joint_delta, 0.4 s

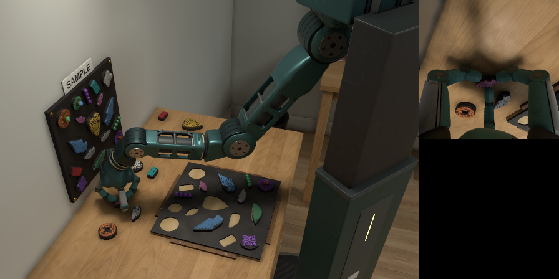R joints -65 29 71 -12 -62 -161, 319 472 5, 0 0 -100, -66 -75 0, 31, tips 0 -24 136, 20 11 136, -21 12 136. Torso joints 670. Base. Camera -556 720 906, 67 -42 -61, -54 -84 0

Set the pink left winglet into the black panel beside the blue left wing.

R500500498499503501490t500505500i496498500m504498500 B500500500
